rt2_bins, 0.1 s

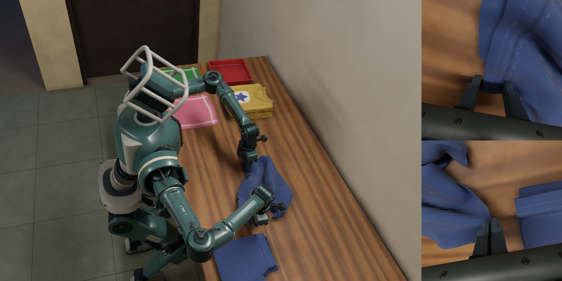R 372 -360 49, -1 14 -99, -2 -99 -14, 2. L 449 -54 14, 1 -6 -100, 5 -100 7, 36. Base. Camera -81 -1158 1384, 21 67 -71, 97 -26 5

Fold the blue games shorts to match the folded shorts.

0 128 128 128 128 128 128 255 128 127 128 128 128 128 181 128 128 128
